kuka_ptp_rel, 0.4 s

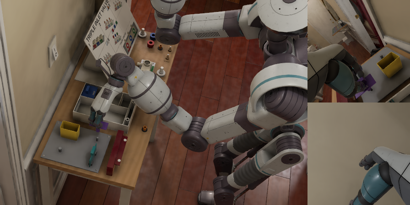R joints 74 14 -13 127 13 -89 102, 721 -101 659, 69 72 -9, 72 -69 7, 119, tips 21 -14 152, 30 130 154, 6 130 155. L joints 44 -12 -14 104 -57 -116 56, 686 150 120, 3 13 -99, -31 -94 -13, 8, tips 22 -43 153, 33 -73 154, 10 -69 154. Torso joints 510. Camera 574 1358 1775, -5 -63 -78, -99 -8 12

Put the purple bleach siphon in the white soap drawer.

R: PTP_REL {A1 0.13, A2 0.04, A3 0.12, A4 0.02, A5 0.12, A6 -0.06, A7 -0.02}
L: PTP_REL {A1 0.77, A2 8.93, A3 -11.09, A4 7.55, A5 19.13, A6 0.88, A7 -7.21}
L: GRIP(0.0)
